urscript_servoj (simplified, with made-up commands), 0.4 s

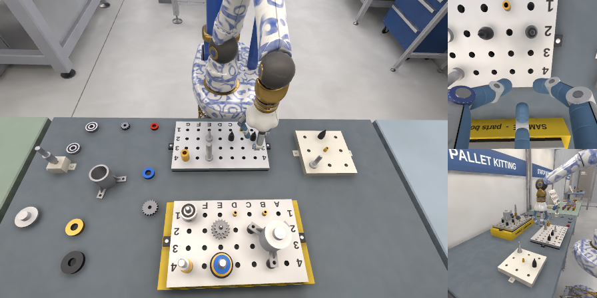R joints -43 13 -34 108 8 63 -53, 448 87 988, -1 0 -100, 53 85 -1, 31, tips 0 -24 146, 20 12 147, -20 12 147. Torso joints 477. Base. Camera 820 -50 1525, -53 6 -85, 3 100 5
servoj([-0.7440, 0.2208, -0.5972, 1.8796, 0.1405, 1.0924, -0.9232])
rq_move(199)
set_thumb([0.000, -0.024, 0.146])
set_index([0.020, 0.012, 0.147])
set_middle([-0.020, 0.012, 0.147])
set_torso([0.477])
set_base([0.000, 0.000, 0.0000])

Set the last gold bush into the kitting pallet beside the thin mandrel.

servoj([-0.8846, 0.3018, -0.5179, 1.8061, 0.1709, 1.0867, -0.7190])
set_middle([-0.021, 0.012, 0.146])
